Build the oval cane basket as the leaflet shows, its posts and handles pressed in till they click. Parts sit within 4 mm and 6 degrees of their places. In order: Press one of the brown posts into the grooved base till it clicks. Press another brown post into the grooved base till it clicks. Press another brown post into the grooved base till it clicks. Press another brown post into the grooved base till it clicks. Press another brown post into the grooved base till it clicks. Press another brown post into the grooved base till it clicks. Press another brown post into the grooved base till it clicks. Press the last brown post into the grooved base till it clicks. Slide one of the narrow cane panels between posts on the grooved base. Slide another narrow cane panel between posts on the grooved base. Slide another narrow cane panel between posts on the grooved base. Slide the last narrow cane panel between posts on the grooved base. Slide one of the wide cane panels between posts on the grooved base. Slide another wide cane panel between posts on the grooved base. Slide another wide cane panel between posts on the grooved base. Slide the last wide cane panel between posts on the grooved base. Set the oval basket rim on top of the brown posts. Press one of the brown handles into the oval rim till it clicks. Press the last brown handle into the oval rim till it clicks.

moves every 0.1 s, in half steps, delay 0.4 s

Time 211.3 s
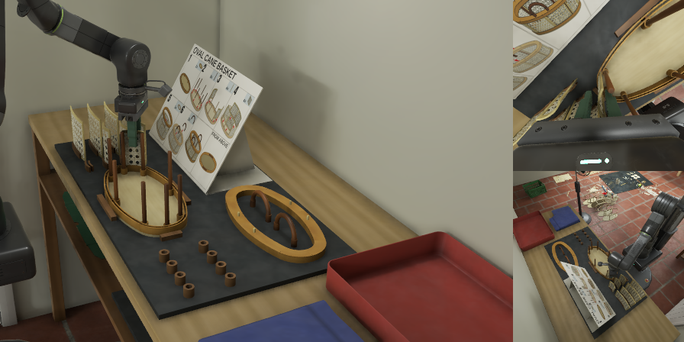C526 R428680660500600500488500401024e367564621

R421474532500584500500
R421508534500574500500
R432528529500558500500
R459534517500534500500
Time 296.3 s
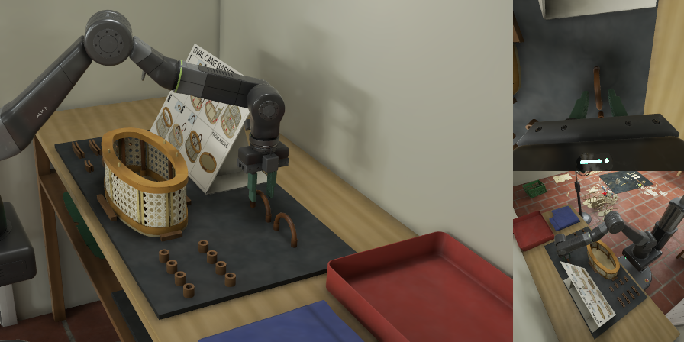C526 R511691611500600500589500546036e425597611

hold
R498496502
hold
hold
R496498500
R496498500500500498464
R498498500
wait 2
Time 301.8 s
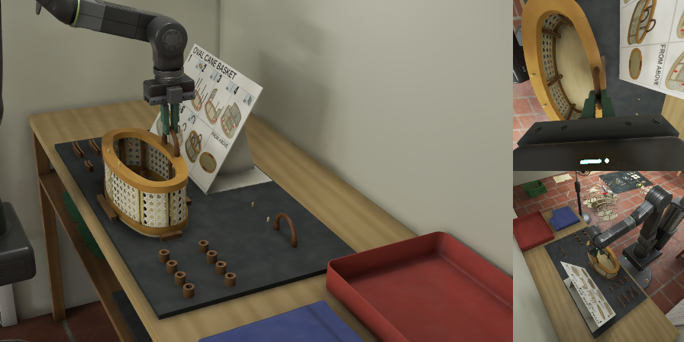C526 R455659629501600500588499547010e372563609

hold
hold
hold
R498516500500500502526
R498512500
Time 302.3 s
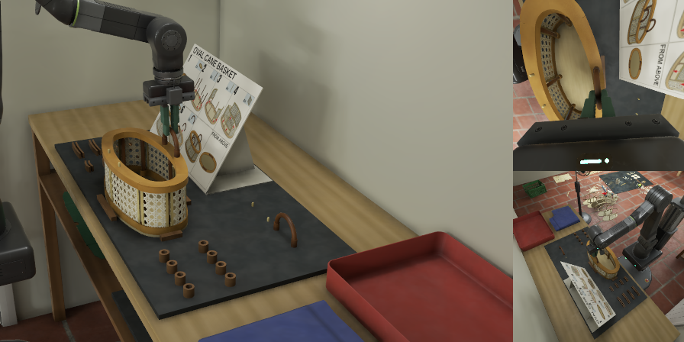C526 R455659629502600500588498547010e373563609

R498508500
R500502500
R498490500
R498486498
R500470498
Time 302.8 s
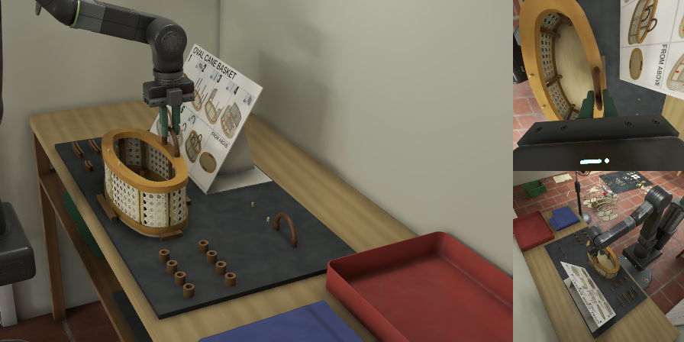C526 R455660628501600500588499547027e373563609

R511454493
R540462473
R572484451
R589512442
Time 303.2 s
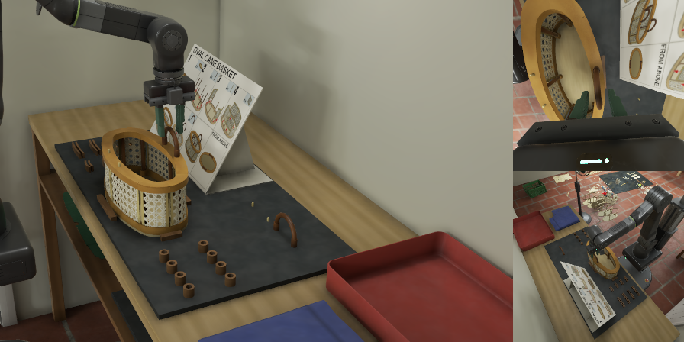C526 R456658628501600500588499547036e372563609

R593532441500502500500
R591542441
R591542441
R591542441
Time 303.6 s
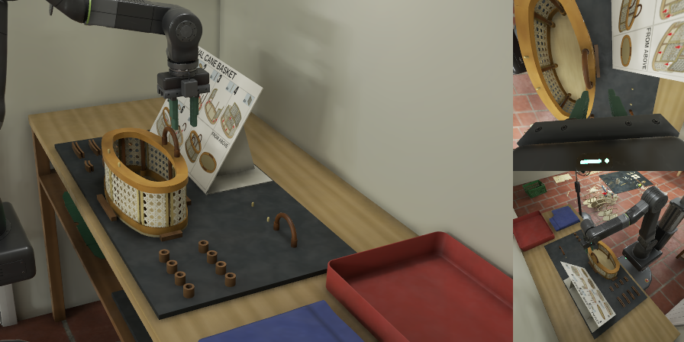C526 R467652621501600500588499547036e377564608

R589542440
R589542442
R589540442498500500500
R591540443
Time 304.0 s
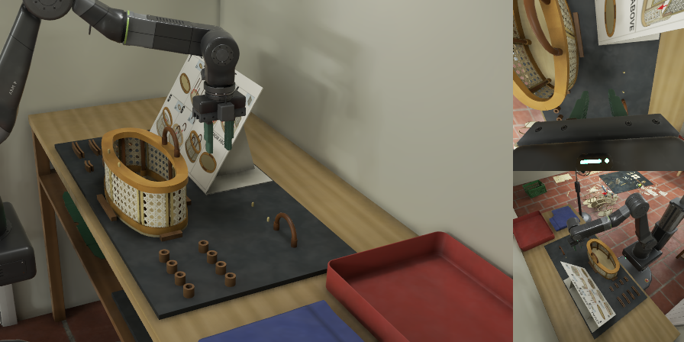C526 R488661608500600501589500546036e397573607

R586542444
R574542449
R559538460
R534534478
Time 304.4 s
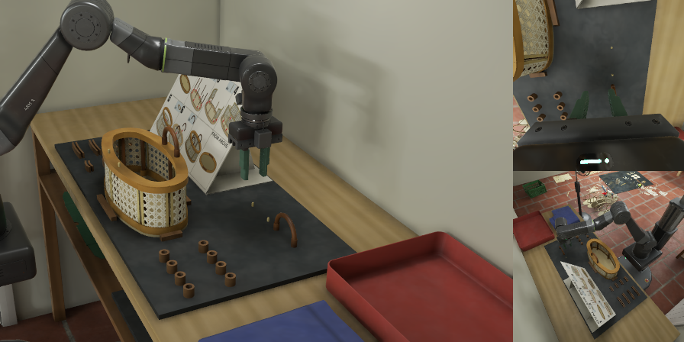C526 R508671595499600500589500546036e416587604

R513530493
R500514500
hold
R498498502
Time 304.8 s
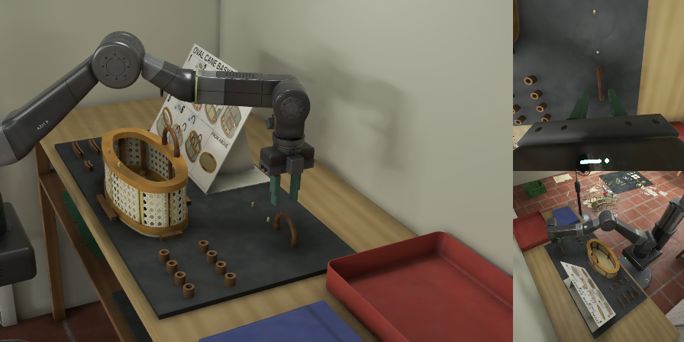C526 R524680585499600500589500546036e432605599

hold
R498502500
R496514500
R496528502
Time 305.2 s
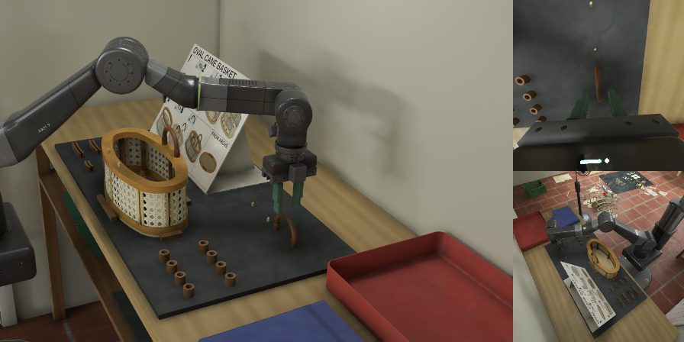C526 R525683584500600500589500546036e434608598

R498532502
R498524502
R496512500
hold
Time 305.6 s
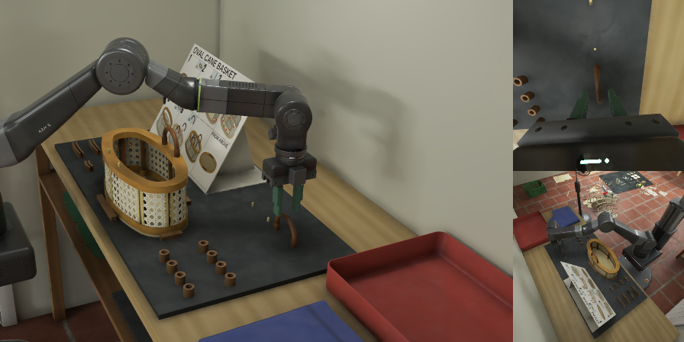C526 R525686584500600500589500546036e435608598

hold
hold
hold
hold
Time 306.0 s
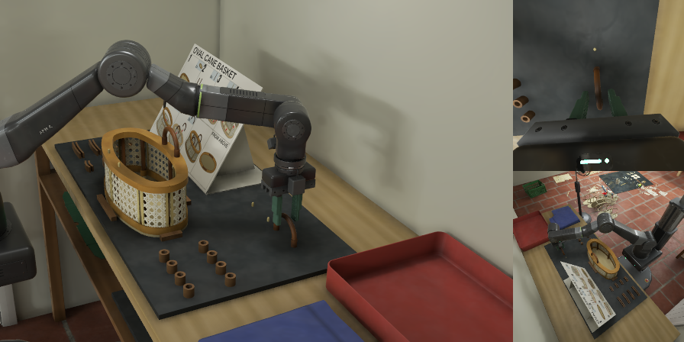C526 R524691584500600500589500546036e435610598

R498496502
hold
hold
hold
R498498502500500500464
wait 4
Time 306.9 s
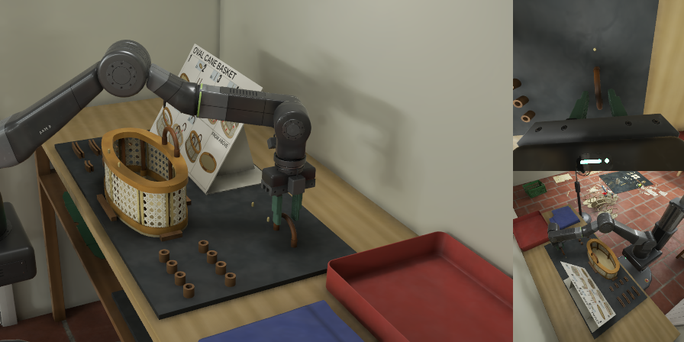C526 R525691584500600500589500546036e435609598

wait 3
R496478500
R496454500
R494420502
R488398505
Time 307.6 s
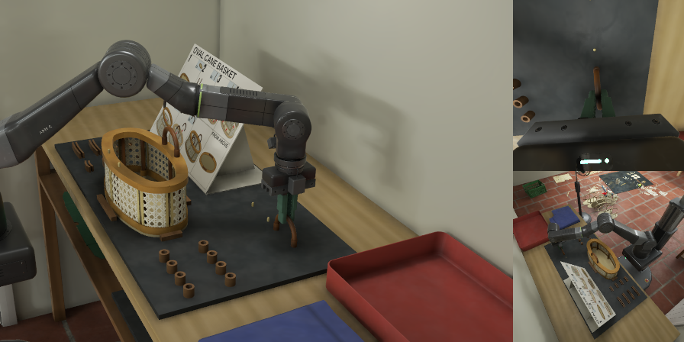C526 R525691585500600500589500546010e435610599

R457396513
R424412520
R400438529
R385464534
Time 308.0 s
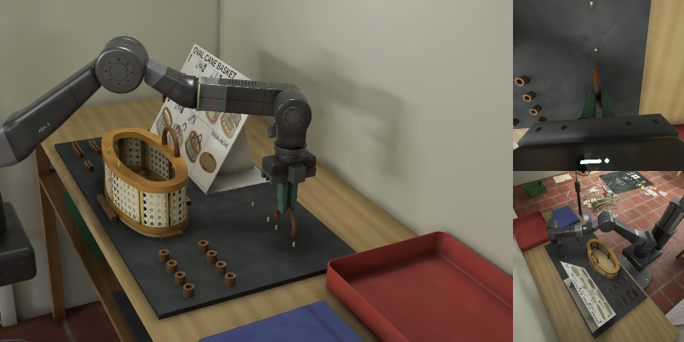C526 R524681584500600500589500546010e434607598

R379476533
R377478533
R379478533
R379478535
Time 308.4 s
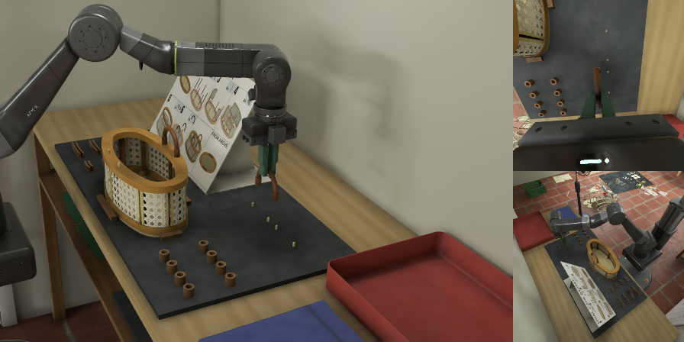C526 R510662589501600500589500546010e419589600

R379478535
R379478535
R379476533
R379476533
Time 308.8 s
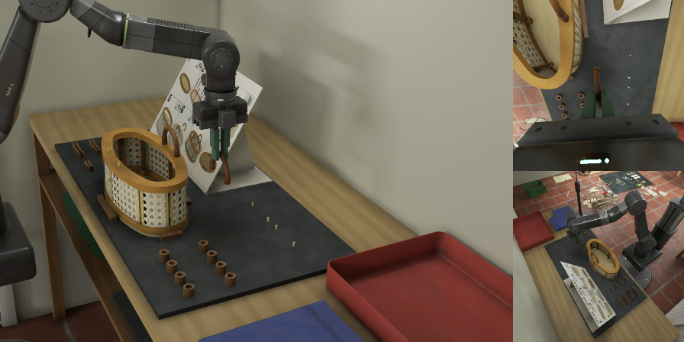C526 R483658596501600500589500546010e395571602

R379478533
R381480533
R393492530
R412508526
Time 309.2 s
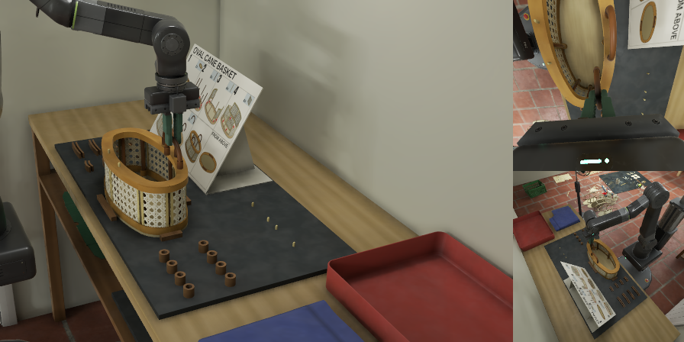C526 R457653603501600500589500546010e370562602

R449522516
R481528507
R498520502
hold
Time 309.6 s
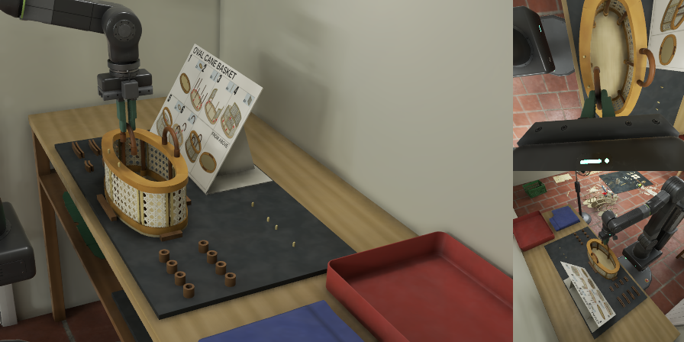C526 R431650610501600500589500546010e345558597

hold
hold
hold
R500500500
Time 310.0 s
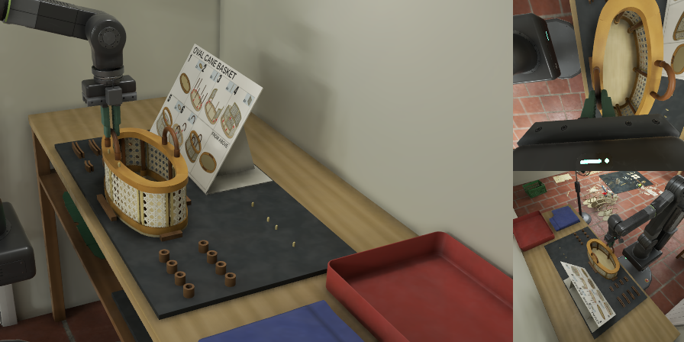C526 R424655612500600500589500546010e341558595

R502502500
hold
hold
hold
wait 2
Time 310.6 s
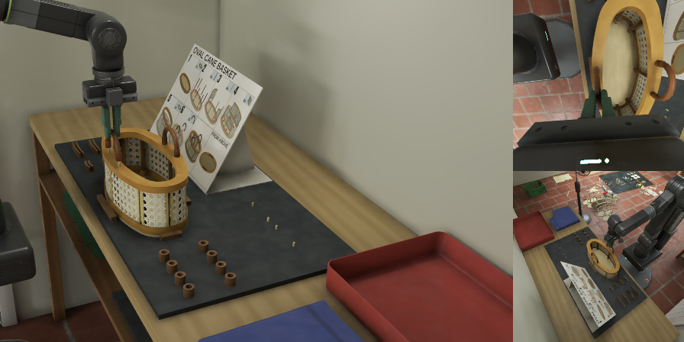C526 R424655612500600500589500546010e342558596

hold
R500502500
R500504500500500498500
R500508498
R498510500
R500510500
R500510500
R500510500
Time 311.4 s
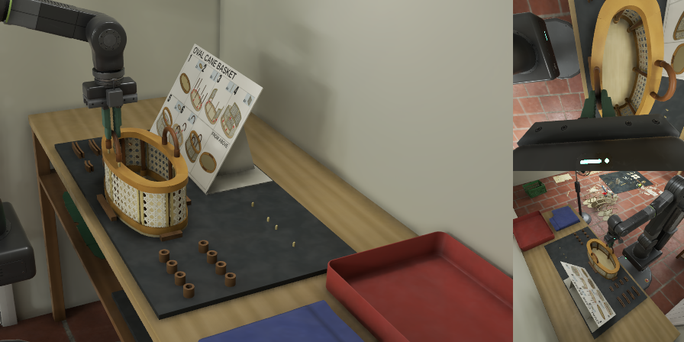C526 R424656612501600500589499546010e342558596

R498508500
hold
hold
R500508500
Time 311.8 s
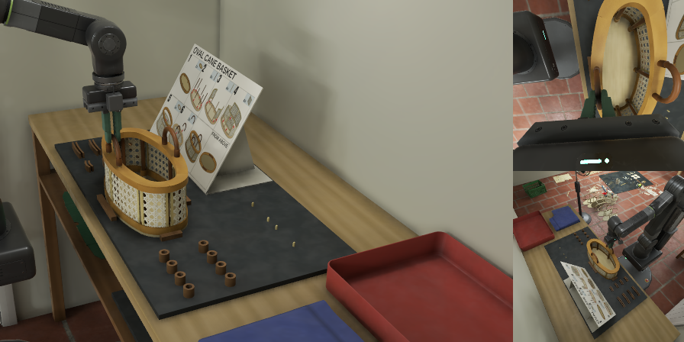C526 R424658612501600500589499546010e343558596

R500514500
R500520500
R498526500
hold
hold
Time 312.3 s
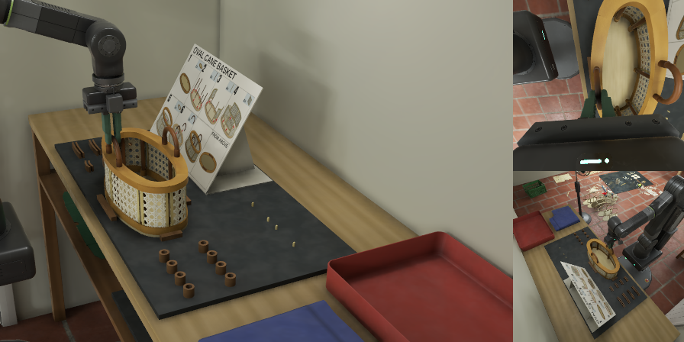C526 R424659612501600500589499546010e343558596

hold
R500514500500500502540
R500510500500500502540
R500506502500500500540
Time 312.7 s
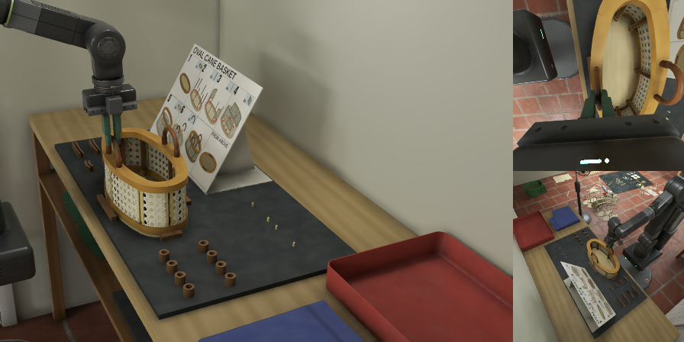C526 R424660612502600500589499546010e344558596

R500502502500500500540
R498494500500500500540
R500490500500500500540
R500472500500500500540
R500452500500500500528
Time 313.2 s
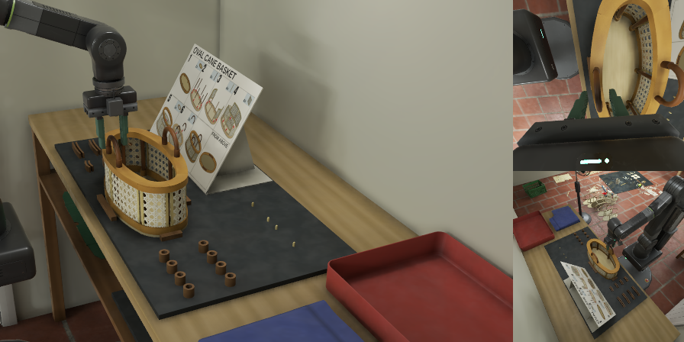C526 R424661612501600500589499546049e344558597

R498426500
R502404498
R511398489
R524404476
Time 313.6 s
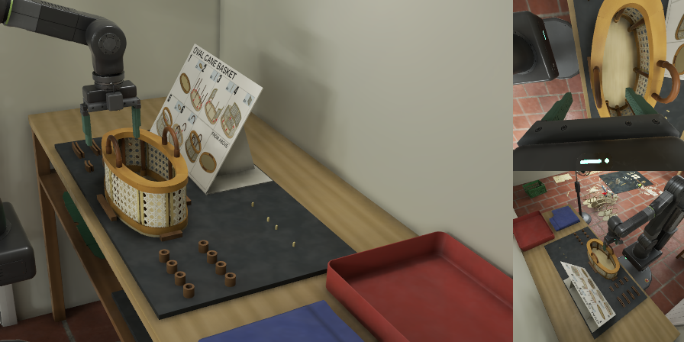C526 R424656612501600500589499546109e343558596

R543420459
R558440446
R560464444
R554480452
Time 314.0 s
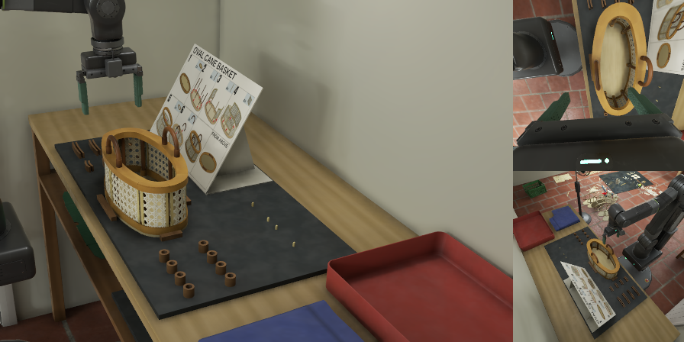C526 R426635611501600500589499546110e337558594

R539488465
R524494476
R511498489
R502500498
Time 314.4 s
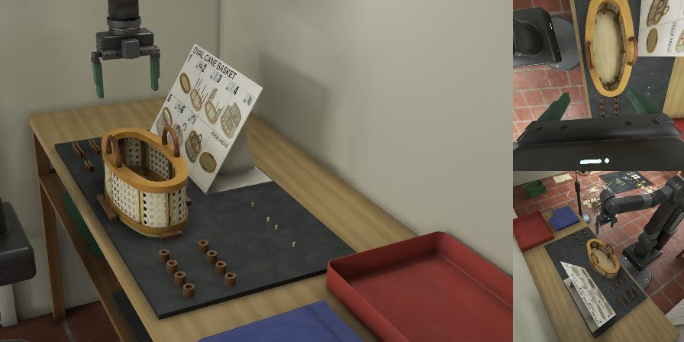C526 R438624599501600500589499546110e344558596

hold
hold
hold
hold
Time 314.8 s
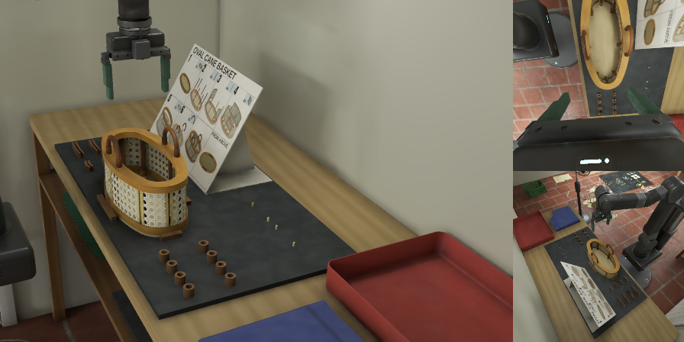C526 R443623595501600500589499546110e350558597

hold
hold
hold
hold
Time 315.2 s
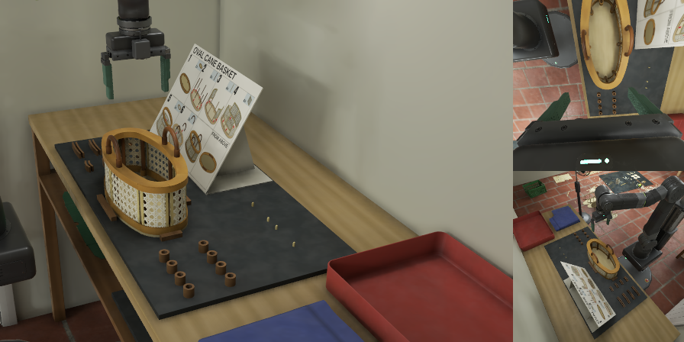C526 R443623595501600500589499546110e350558597

hold
hold
hold
hold
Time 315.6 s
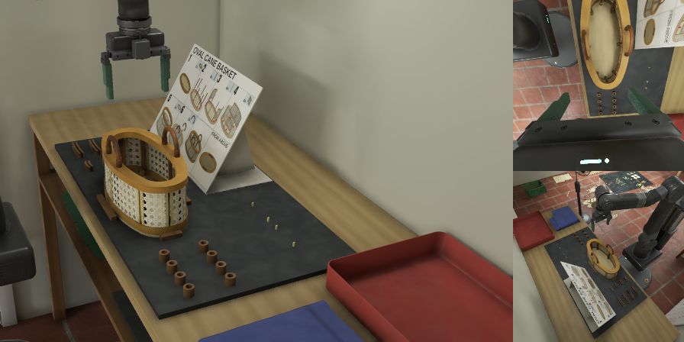C526 R443623595501600500589499546110e350558597

done
